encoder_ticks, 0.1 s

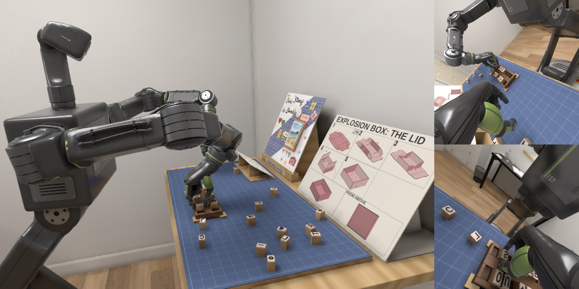R joints 100 8 -113 81 -44 91 56, 372 -21 52, -1 0 -100, -99 -12 1, 9, tips 15 30 124, 15 63 125, 6 45 63, -10 43 56, -22 42 51. L joints 108 70 -107 95 132 -81 -79, 408 308 126, 0 0 -100, 18 98 -1, 22, tips 15 -21 124, 15 -73 126, 7 -44 74, -10 -41 66, -21 -39 59. Torso joints 373. Base. Camera 386 -859 456, 6 96 -26, 99 -8 -7
3188,2142,761,2969,1553,3078,2684,9,15,30,124,15,63,125,6,45,63,-10,43,56,-22,42,51,3273,2840,830,3128,3554,1130,1147,22,15,-21,124,15,-73,126,7,-44,74,-10,-41,66,-21,-39,59,373,0,0,2048

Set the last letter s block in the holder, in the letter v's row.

3193,2143,765,2971,1557,3082,2687,12,15,27,124,15,66,125,6,45,62,-10,44,56,-21,42,51,3273,2840,830,3129,3554,1130,1147,22,15,-21,125,15,-73,125,7,-44,74,-10,-41,65,-21,-40,59,373,0,0,2048
